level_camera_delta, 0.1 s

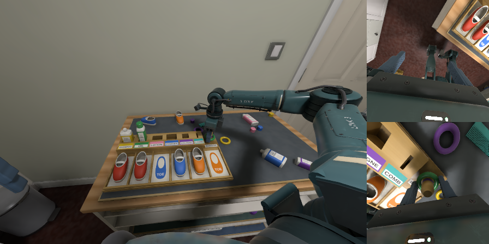R 132 411 452, -1 100 1, 41 0 91, 53. L -342 210 83, 0 100 0, 90 0 43, 110. Base. Camera 463, 0 58 81, 100 0 0

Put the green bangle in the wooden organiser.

R500512500500500500493 L500500500 B500500500
